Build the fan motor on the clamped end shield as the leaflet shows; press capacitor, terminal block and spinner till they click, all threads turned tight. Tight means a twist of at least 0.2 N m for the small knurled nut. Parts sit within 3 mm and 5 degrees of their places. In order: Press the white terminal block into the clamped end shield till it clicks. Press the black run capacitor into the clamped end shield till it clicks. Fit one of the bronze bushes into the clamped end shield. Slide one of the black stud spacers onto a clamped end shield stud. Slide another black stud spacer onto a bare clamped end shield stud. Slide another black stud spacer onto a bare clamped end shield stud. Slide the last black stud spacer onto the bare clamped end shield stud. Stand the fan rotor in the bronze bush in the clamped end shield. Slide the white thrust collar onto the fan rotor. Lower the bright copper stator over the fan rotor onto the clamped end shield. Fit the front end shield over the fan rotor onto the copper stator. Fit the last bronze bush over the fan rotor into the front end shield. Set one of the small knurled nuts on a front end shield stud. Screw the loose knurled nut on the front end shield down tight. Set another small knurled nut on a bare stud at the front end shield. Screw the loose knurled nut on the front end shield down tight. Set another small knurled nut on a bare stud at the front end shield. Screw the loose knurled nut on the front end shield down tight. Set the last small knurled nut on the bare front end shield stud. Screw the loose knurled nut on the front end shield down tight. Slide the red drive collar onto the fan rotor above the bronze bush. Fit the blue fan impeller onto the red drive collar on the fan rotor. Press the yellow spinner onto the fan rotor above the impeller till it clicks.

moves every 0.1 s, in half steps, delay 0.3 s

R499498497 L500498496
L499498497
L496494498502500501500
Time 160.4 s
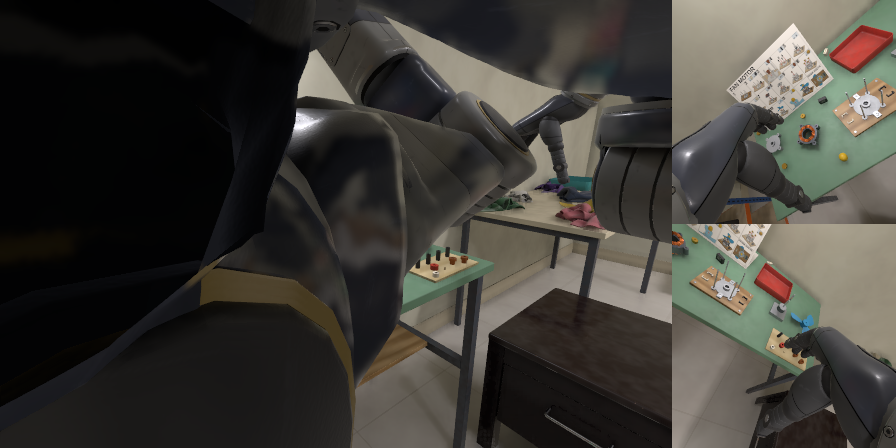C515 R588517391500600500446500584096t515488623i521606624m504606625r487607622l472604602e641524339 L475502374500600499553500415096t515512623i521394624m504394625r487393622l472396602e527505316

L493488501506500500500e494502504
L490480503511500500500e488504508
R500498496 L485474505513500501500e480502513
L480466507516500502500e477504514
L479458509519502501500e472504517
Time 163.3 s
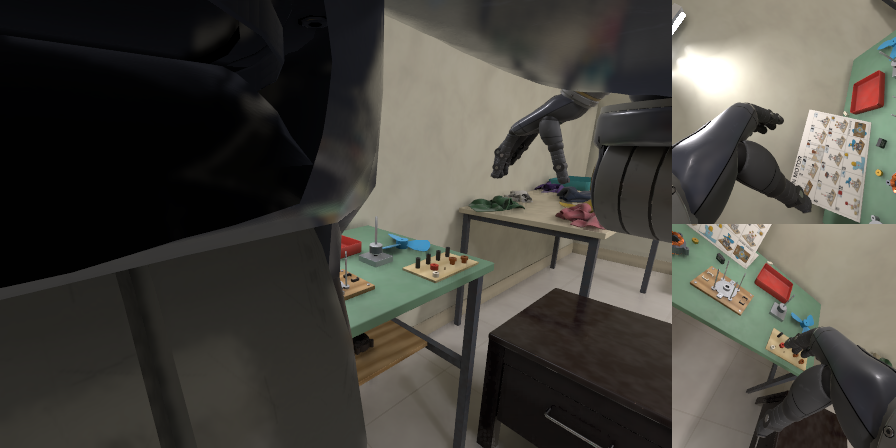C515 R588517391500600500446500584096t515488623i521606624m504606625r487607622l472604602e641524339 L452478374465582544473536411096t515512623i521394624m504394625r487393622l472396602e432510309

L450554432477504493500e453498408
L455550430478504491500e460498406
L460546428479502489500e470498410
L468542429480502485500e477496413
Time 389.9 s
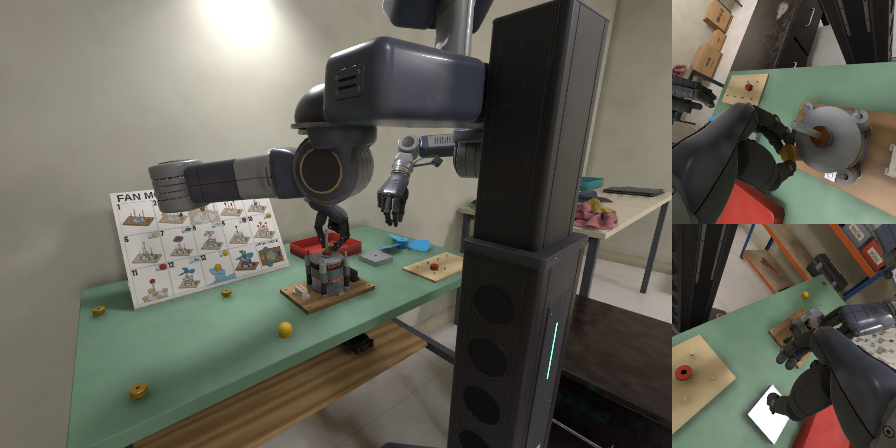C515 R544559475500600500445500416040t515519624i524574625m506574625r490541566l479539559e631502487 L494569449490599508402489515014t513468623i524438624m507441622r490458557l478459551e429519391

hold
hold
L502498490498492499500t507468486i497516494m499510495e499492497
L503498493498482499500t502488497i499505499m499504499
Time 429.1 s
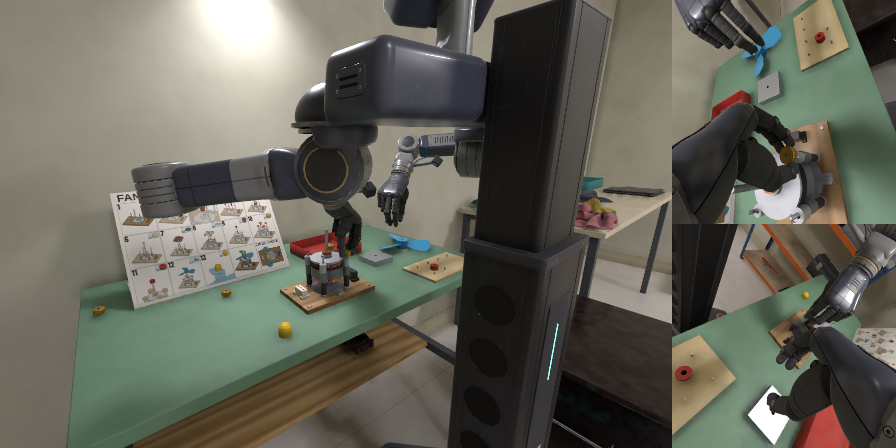C515 R544559475500600500445500416040t515519624i524574625m506574625r490541566l479539559e631501487 L505568434488599494441489420017t515471624i524439625m506440625r490460564l479460557e426519380

L500500496500606500500r500500497l500500498
L500500496500610500500i498511496l500500498
L500500496500614500500e528504585
L500500496502616501500t500482494r500499498l500499498e531482588
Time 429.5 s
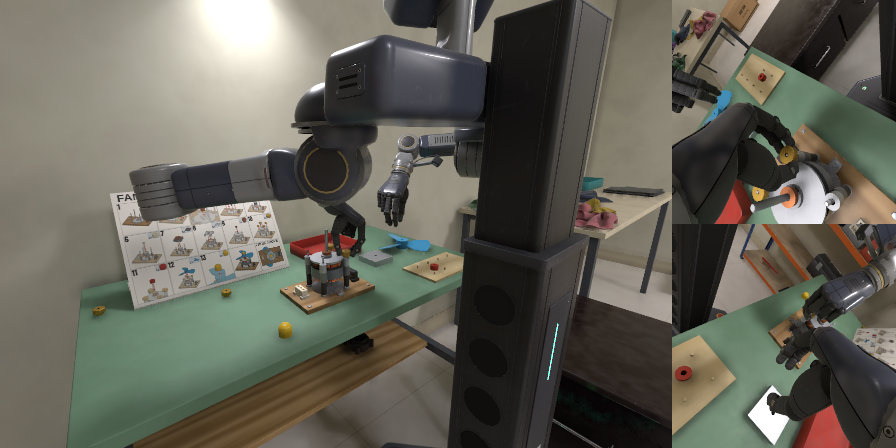C515 R544559475500600500445500416040t515519624i524574625m506574625r490541566l479539559e631501487 L505568434488599503403489478017t516471624i524439625m506440625r490460560l479460554e426520381

L497500497501614503500e536470588
Re499508502 L499498497499582502500
L501498498499536502500r499499499l500499499
hold
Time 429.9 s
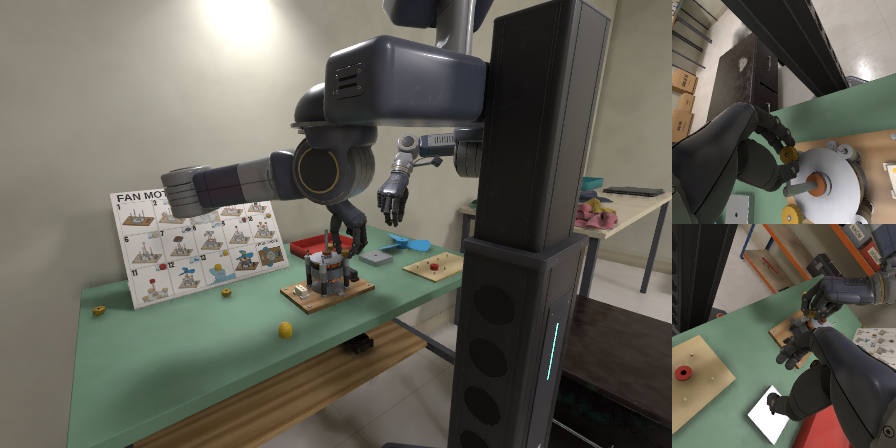C515 R544559475500600500445500416040t515519624i524574625m506574625r490541566l479539559e631501487 L505568434495599511419490558016t516471624i524439625m505441625r490460558l479459552e431521397

hold
L501500498502498501500t499483495i498510497m500506497r500499500
L501498498502488501500t500492498i499504499m500503499
L503492499502446501500t500501500i500499500m500499500r500501500e479500461
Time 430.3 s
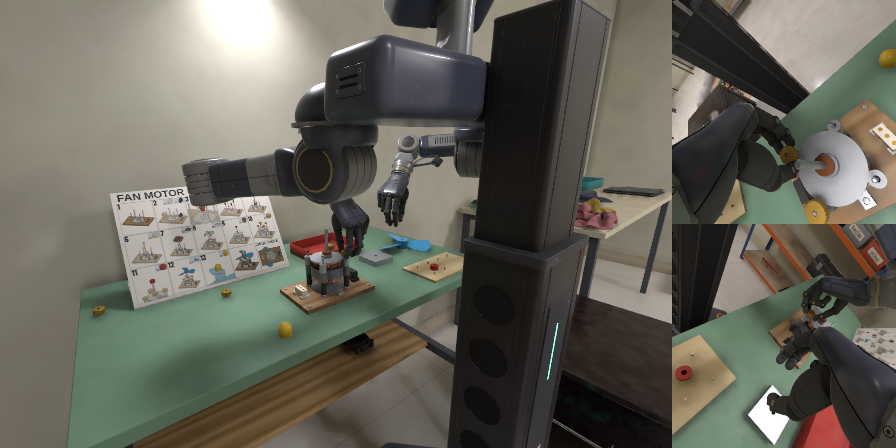C515 R544559475500600500445500416040t515519624i524574625m506574625r490541566l479539559e631502487 L505568434500599511446490584016t516471624i524439625m505441625r490459556l478458551e435519405

L503488499502404501500t500502500i500498500m500499500r500501500e466500430
L503490499500386500500t500502500i500497500m500497500e463496416
L501496498500384500500e468492414
L500498500500388500500t501500500i500497500m500497500r500500501l500501501
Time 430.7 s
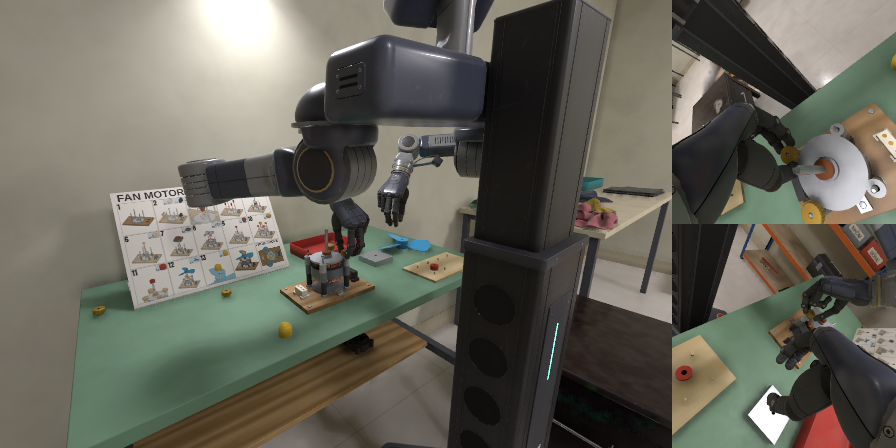C515 R544559475500600500445500416040t515519624i524574625m506574625r490541566l479539559e631502487 L505567434497599511432490572018t516472624i524438626m505440625r490458556l478458551e433519402

L502498501501392498500t500499500m500497500r500502503l500500503e483474435
L502500501501400498500m501497500r500501505l500501504
L500500500500410500500t499499500i499500500l501502506
L501502498500412500500r500500503e500516496
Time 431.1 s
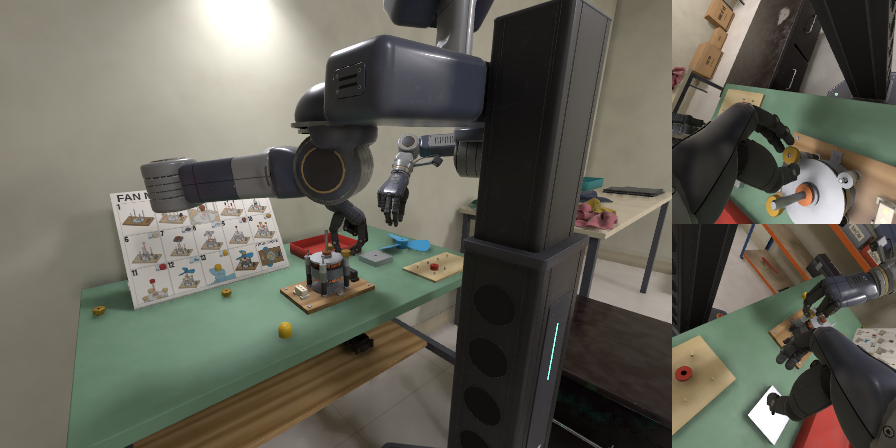C515 R544559475500600500445500416040t515519624i524574625m506574625r490541566l479539559e631502487 L505566434489599505401489495023t516474624i524435626m505437625r490459556l478458551e427517384

L500504500502408501500r500500502e508584516
L499508502503406499500r500500502l500500502e528628537
L499506502503430499500r500500502l500500501e532600539
L500502500500470500500r500500502
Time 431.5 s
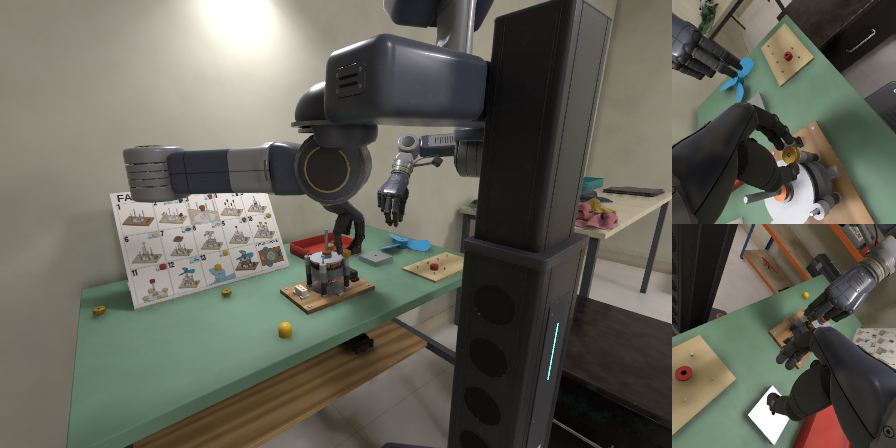C515 R544559475500600500445500416040t515519624i524574625m506574625r490541566l479539559e631502488 L505566434488599496428489431024t515473624i524434626m506434625r490460562l478460557e425514378

L501502498499494502500
Lr500499501
hold
Lt500498500
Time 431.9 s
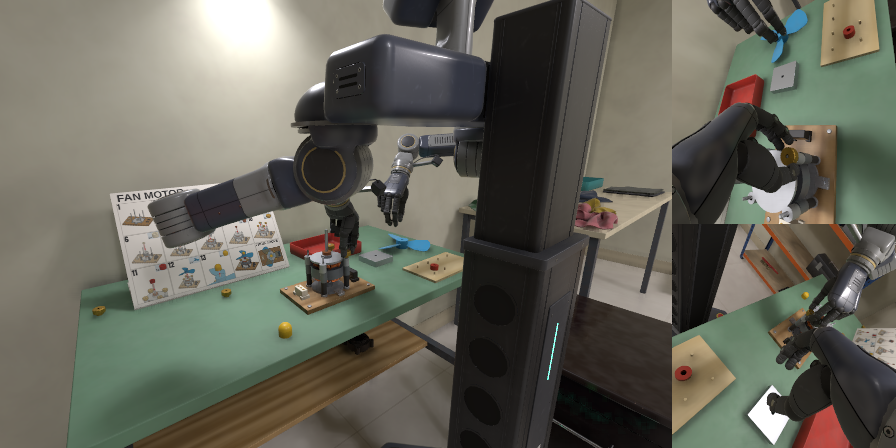C515 R544559475500600500445500416040t515519624i524574625m506574625r490541566l479539559e631502488 L505568435492599492469490406025t515474624i524434626m506434625r490460564l478460558e430533384

hold
Lt500499500i500506500m500505500r500500501l501501501
L501500498500502500500
L501500498500504500500i500506500m500505500
L499500497500506500500i500504500m500505500
L499500497500506500500t500496499i500502499m500501499
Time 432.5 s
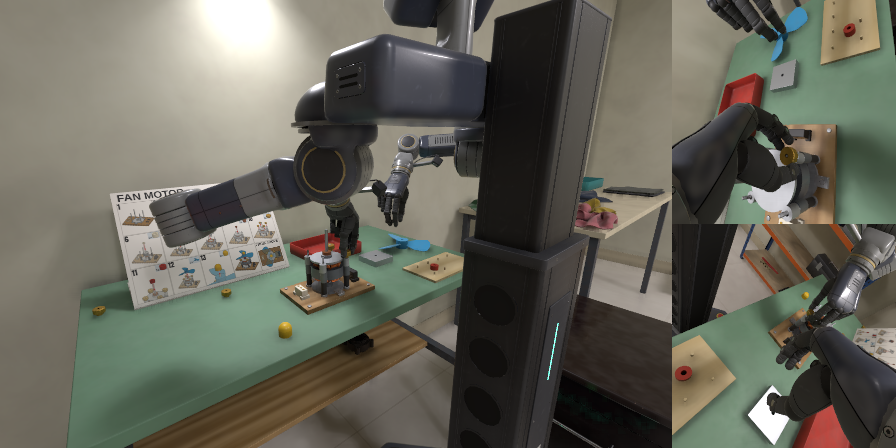C515 R544559475500600500445500416040t515519624i524574625m506574625r490541566l479539559e631502488 L505568435492599492469490406023t515473625i524435626m506435625r490460565l479461559e430533385

L499500497500506500500t501488497i499505498m500504498r500500498l500499499
L500500496500516500500t501481495i498508497m499507497r500500497l500500497e494484489
L502500494499552502500t502479493i498510496m499509496e475428472
L502500494499584502500i498511496r500500497l501500497e470378466
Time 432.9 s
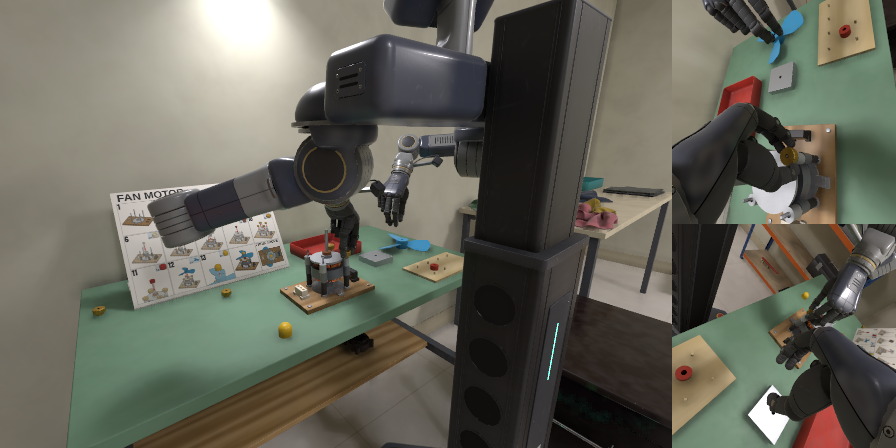C515 R544559475500600500445500416040t515519624i524574625m506574625r490541566l479539559e631502488 L505568435491599492465490407019t515474625i524440626m506439626r490460566l479461560e430532383

L502500494500590500500t501480494m500509496r500500497e485398479
L502498496501588498500l501499498
L500498496499592497500r500500497l500500498
L500500496500600500500e511526541
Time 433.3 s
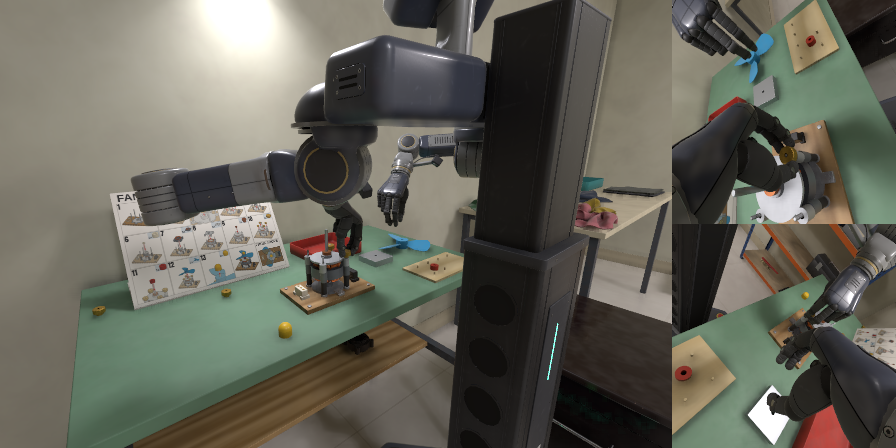C515 R544559475500600500445500416040t515519624i524574625m506574625r490541566l479539559e631502488 L505568434488599495434488426016t516471624i524440625m505439625r490460563l479461556e426518379

L500500496500608500500t500481494r500499497l500500498
L500500496500612500500e523514576
L499500497500614500500
L497498497502616501500r499499498l500499499e536498588
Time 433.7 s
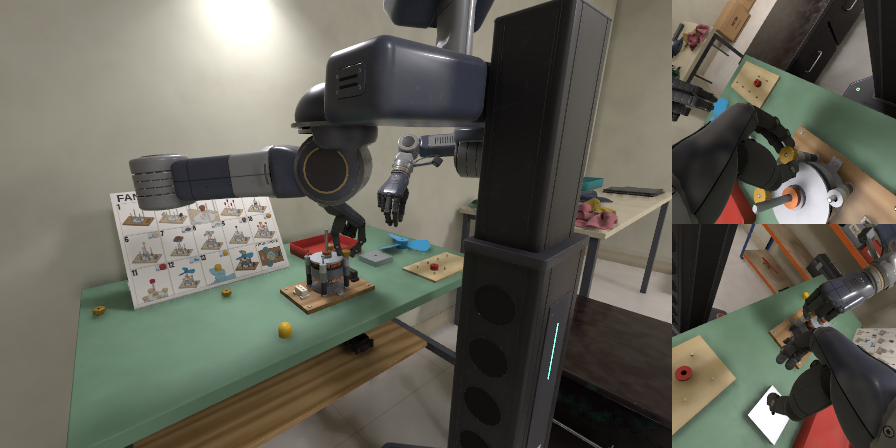C515 R544559475500600500445500416040t515519624i524574625m506574625r490541566l479539559e631502488 L505568434488599504402489486016t516471624i524440625m506439625r490460559l479461554e426516382

L499498497502604501500
L500500500499562502500
L501500498499522502500r500498499l500499499
L501498498
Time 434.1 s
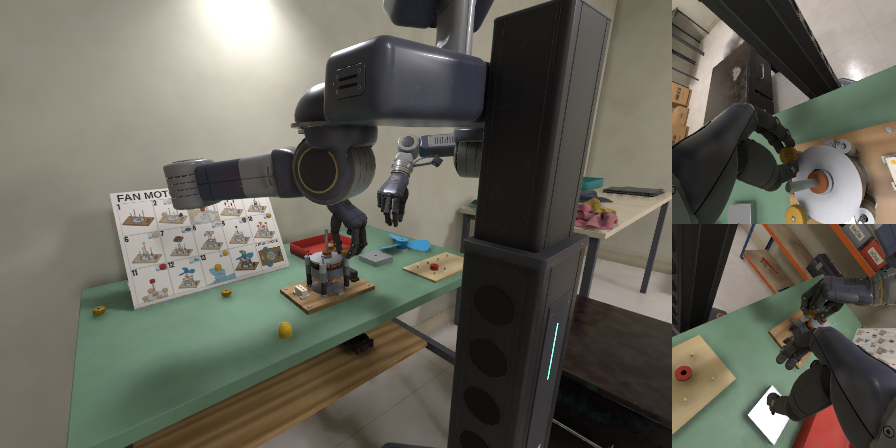C515 R544559475500600500445500416040t515519624i524574625m506574625r490541566l479539559e631502487 L504568434496599511425490565016t516471624i524440625m506439625r490459557l479460552e432518399

hold
Lt499486496i499508498m500506498
L501500498502496501500t500496499i500502499m500502499r500501500
L501498498502484501500t500501500i500499500m500499500e494496489
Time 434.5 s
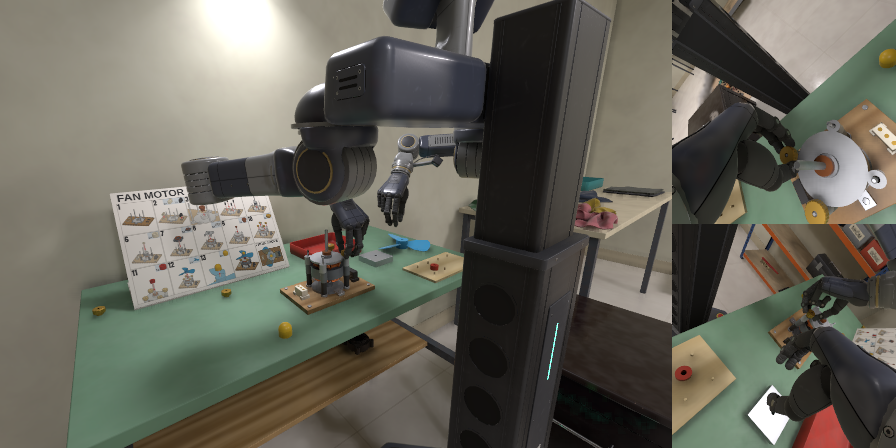C515 R544559475500600500445500416040t515519624i524574625m506574625r490541566l479539559e631502487 L504568434499599511446490584016t516471624i524440625m506440625r490457556l478459551e435518405

L503492499502444501500t500502500i499498500m500498500e479494461
L503488499500402500500t500503500i499497500m500497500e466492430
L502490501500386500500e463492416
L501496498500384500500e470494414
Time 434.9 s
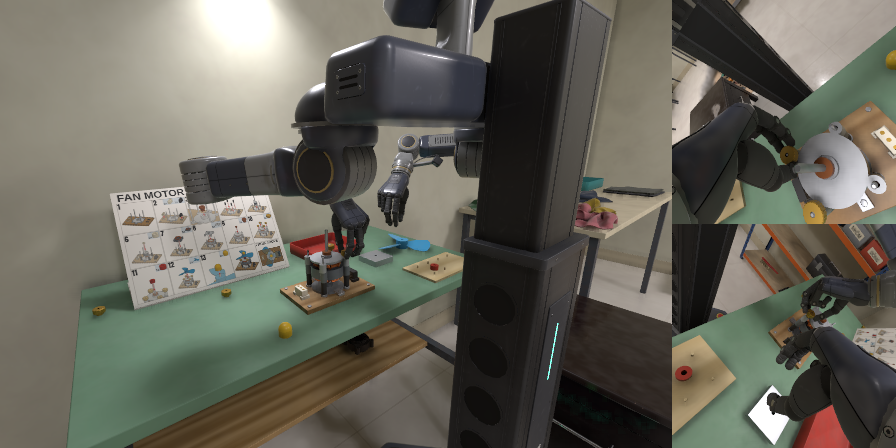C515 R544559475500600500445500416040t515519624i524574625m506574625r490541566l479539559e631502487 L505568434497599512437489577019t516472624i524438626m506438625r490458556l478459551e435518404

L501500498501388498500t500499500i500498500m500498500r500501502l501502502e477486419
L502500501503392499500
L502500501503400499500t499499500r500501505l500501505e489460457
L500500500501410498500t499499500i500499500l500501504
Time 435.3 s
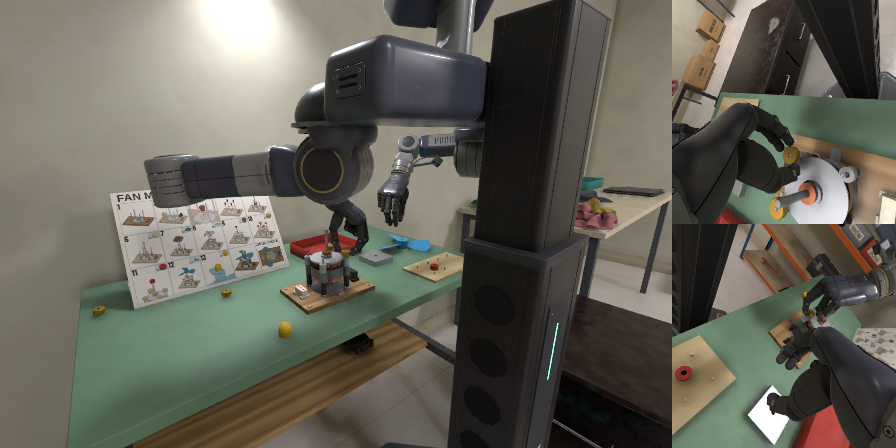C515 R544559475500600500445500416040t515519624i524574625m506574625r490541566l479539559e631502487 L505566434489599505401489504024t516475624i523436626m506436625r490458556l478459551e427516388

Re499500502 L501500498501414498500e500520496
L500504500500410500500r500500502l500500502e509590521
L499508502500408500500r500500502l501500502e523626544
L499508502503432499500r500500502e527598539
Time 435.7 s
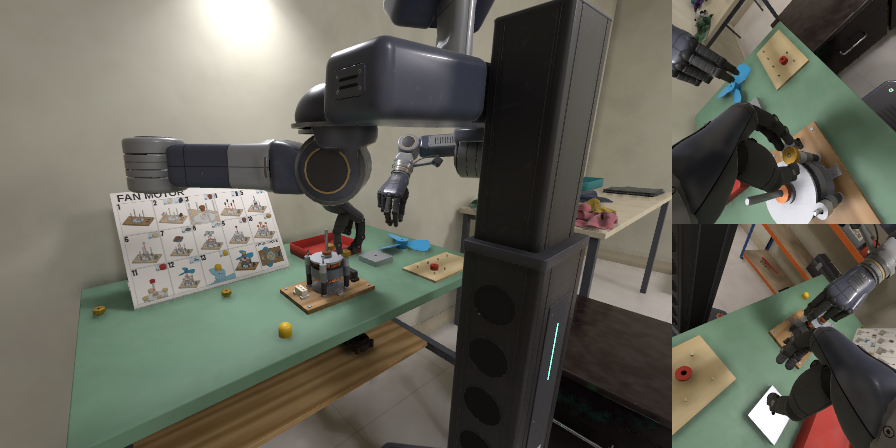C515 R544559475500600500445500416040t515519624i524574625m506574625r490541566l479539559e631502487 L504566434488599497424489436024t515473624i524434626m506434625r490459561l478461556e425508378

L500502500502470501500r500500502l501500502e515542521
Lr500500502
L501500498l500500501
Lt500498500r500501501
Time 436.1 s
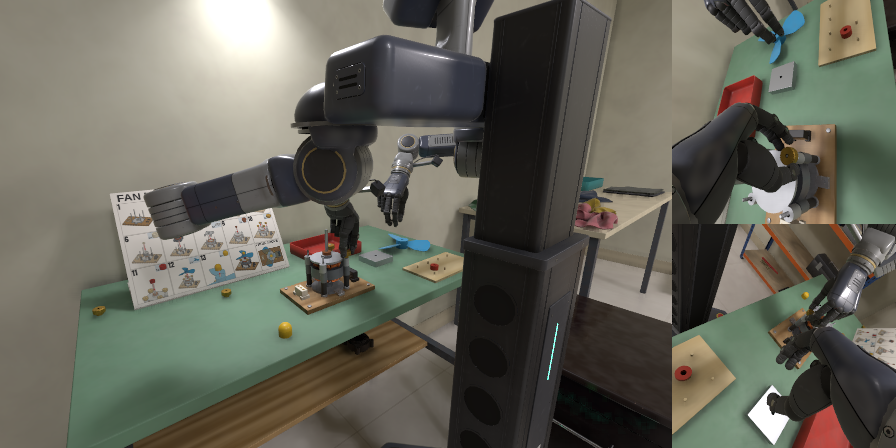C515 R544559475500600500445500416040t515519624i524574625m506574625r490541566l479539559e631502488 L505568435492599492468490406025t515474625i524434626m506434625r490459563l479461558e429529384

hold
Li500506500m500505500r500500501
L501500498500502500500t500499500
L501500498500506500500i500506500m500505500
L501500498500506500500i500506500m500505500
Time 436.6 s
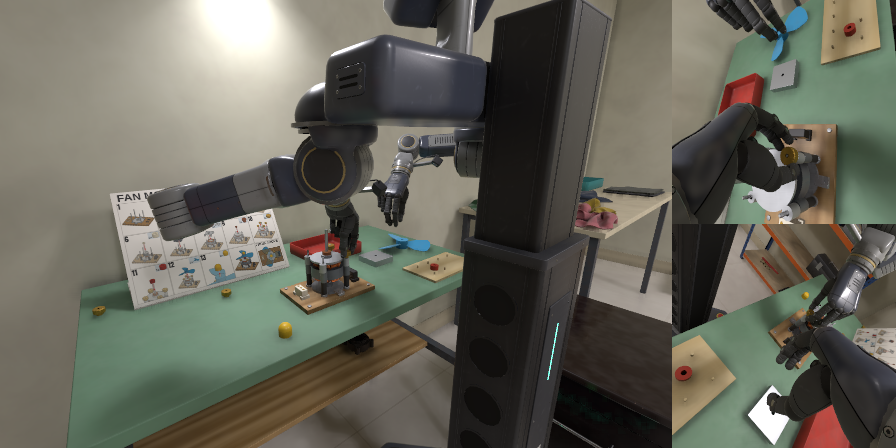C515 R544559475500600500445500416040t515519624i524574625m506574625r490541566l479539559e631502488 L505568435491599492469490406024t515474625i524434626m506434625r490460565l479461559e429530385

L501500498500506500500t500497500i500503500m501500500
L500500496500506500500t501489497i499504498m500503498r500500499
L500500496500516500500t501481495i499507497m500506497r500500497l500500498e490482483
L502500494500548500500t501478493i498509496m499509496l501500497e478428469
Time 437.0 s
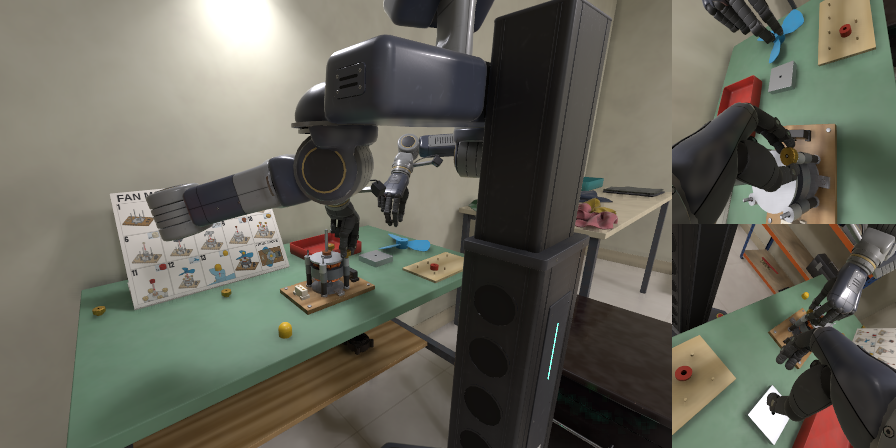C515 R544559475500600500445500416040t515519624i524574625m506574625r490541566l479539559e631502488 L505568435491599492465490407019t515474625i524440626m506440626r490460566l479461559e429530384

L502500494500578500500t501482495r500500497e478384465
L502500496500588500500t501480494i498510497r500500497l501499497e486396477
L502500496500586500500m500509496
L499500497500586500500i498510496r500500497l500500498
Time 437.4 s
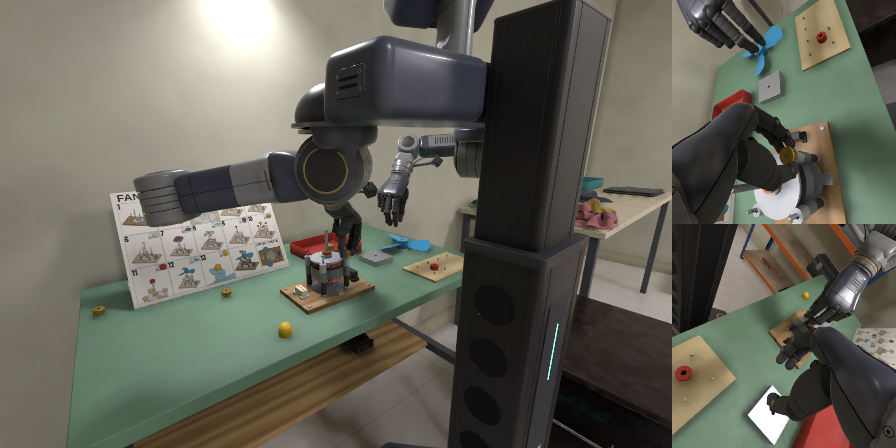C515 R544559475500600500445500416040t515519624i524574625m506574625r490541566l479539559e631502488 L505568434489599495442489419016t516471624i524440625m506439625r490460563l479461557e426523381

L499500497498594499500r500500497l500500498
L499500497498602499500e511530552
L499500497500610500500r499499498l500499498
L499500497500614500500e527514582
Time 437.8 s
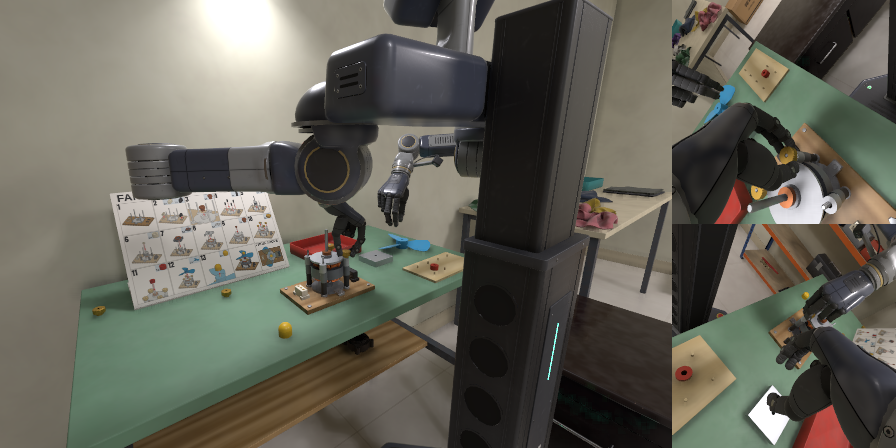C515 R544559475500600500445500416040t515519624i524574625m506574625r490541566l479539559e631502488 L505568434487599502405489471016t516471624i523440625m506440625r491460560l479461554e425511379

L499500497500616500500
L499500497500614500500t499481493r500499499l500499499e542500588
L498500499500578500500
L501500498499532502500
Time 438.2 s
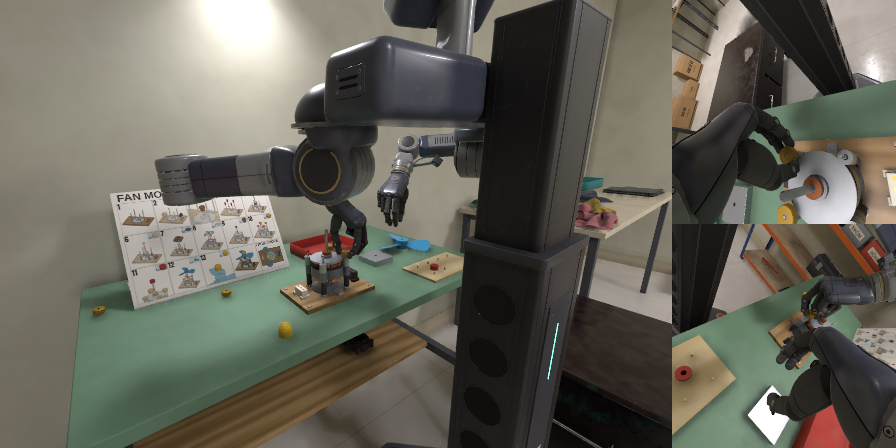C515 R544559475500600500445500416040t515519624i524574625m506574625r490541566l479539559e631502488 L505568434494599510414489551016t517471625i523440625m506440625r490459558l479460552e429516393

Lt498481494r500499499
hold
L503498499500500500500t498484495i499509497m500508497
L503498499500498500500t500493498i500504499m500503499
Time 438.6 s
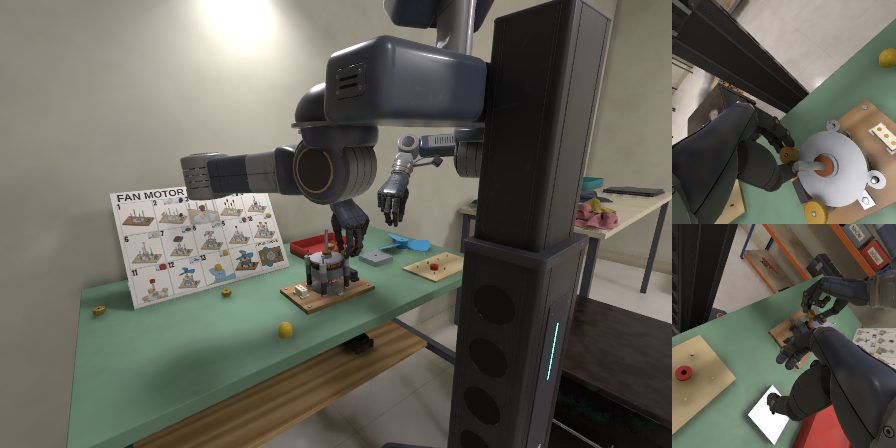C515 R544559475500600500445500416040t515519624i524574625m506574625r490541566l479539559e631502488 L504568434499599512446490583016t517471624i523440625m506440625r490458557l478459551e435516405

L503498499500492500500t501500500i500499500m500499500r500501500
L503494499502456501500t500502500i499498500m500498500e484500470
L503488499502412501500t500502500i499497500m500497500e466494434
L503490499500390500500e462490418
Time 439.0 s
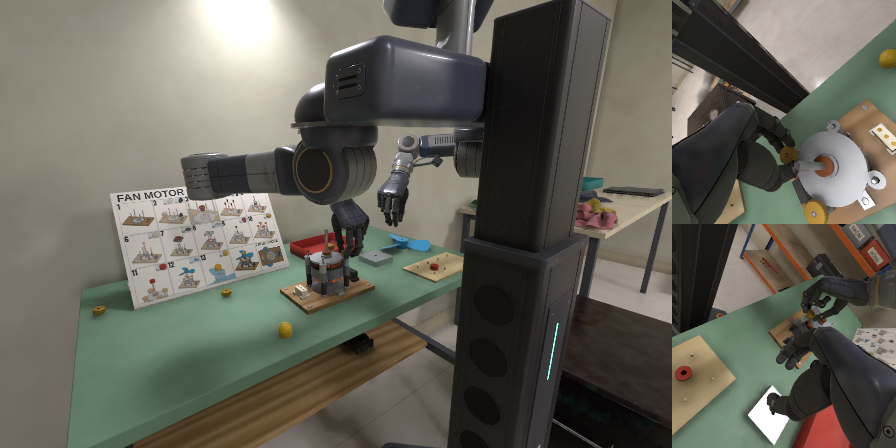C515 R544559475500600500445500416040t515519624i524574625m506574625r490541566l479539559e631502487 L504568434499599511445490583017t516472624i524440625m506439625r490458556l478459551e435516405

L502496501501384498500m500499500e468492414
L502498501501388498500t500499500i500498500m500499500r500500501l500500501
L501498498501394498500m500498500r500501502l500500502e483468430
L501500498500402500500t499499500l500500502
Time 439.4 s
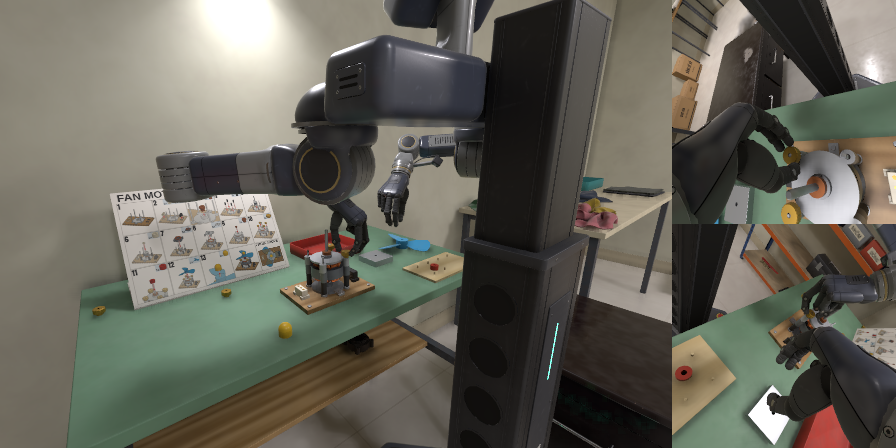C515 R544559475500600500445500416040t515519624i524574625m506574625r490541566l479539559e631502487 L505566434491599508406489531023t517474624i523436625m506436625r490459556l478459551e429515394

L503500499500412500500r500500502l500500503
L502500501501418498500r500499504l501502505
L500502500501418498500l501502503e498528504
L500508500500416500500r500500503l501501503e503588525
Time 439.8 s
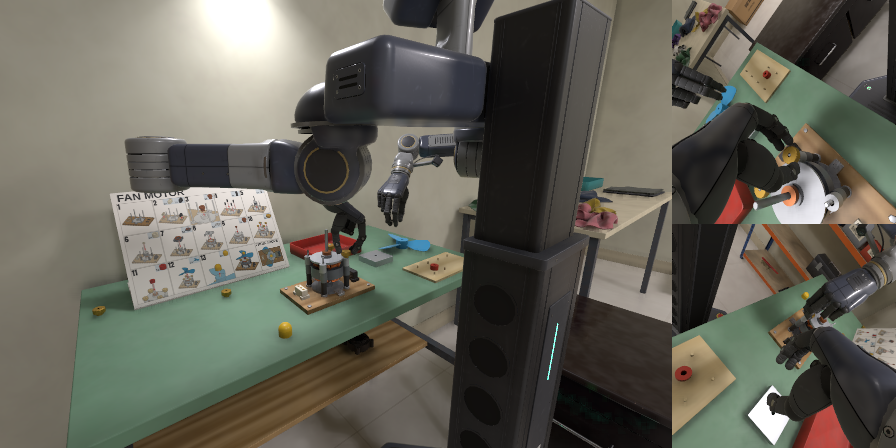C515 R544559475500600500445500416040t515519624i524574625m506574625r490541566l479539559e631502487 L505566434487599500411489456024t516473624i523434626m506434625r490459558l478459553e425508380

L499508502502418501500r500500502e516614545
L499504502503444499500e520580536
Lt500499500r500501502
L501500498499496502500
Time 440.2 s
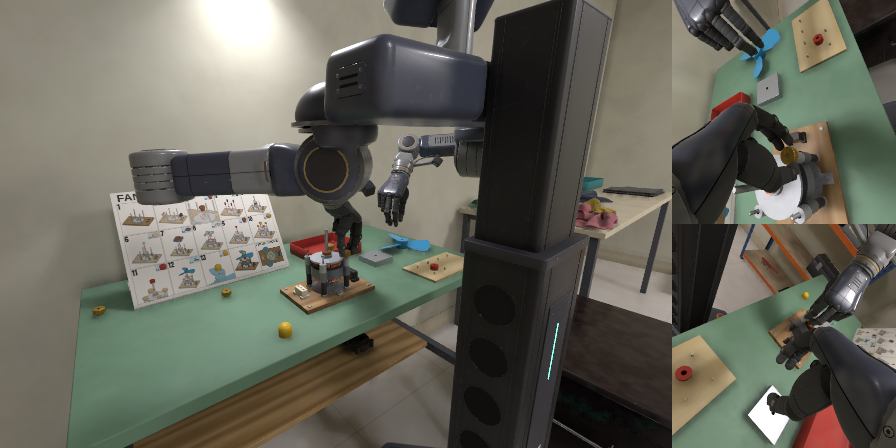C515 R544558475500600500445500416040t515519624i524574625m506574625r490541566l479539559e631502488 L505567435490599493453489412024t515473624i523434626m506434625r490459563l479461557e425514381

hold
Lt500497500
Lt500498500i501504500m500503500r500500501l500500502
L501500498500502500500t500499500i501505500m500505500
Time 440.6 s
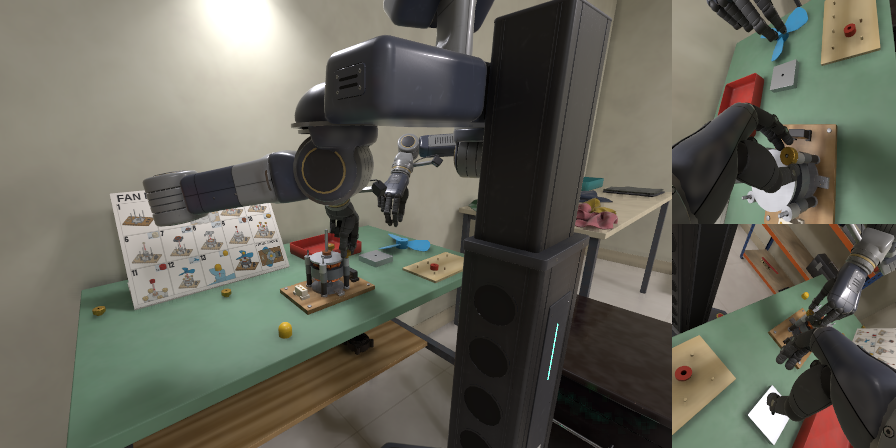C515 R544559475500600500445500416040t515519624i524574625m506574625r490541566l479539559e631502488 L505568435492599492469490405025t515474625i523434626m506434625r490460565l479461558e428524385

L501500498500504500500i500506500
L501500498500506500500i500506500m500505500
L501500498500506500500i500504500m500505500
L499500497500506500500i500501500m500502500
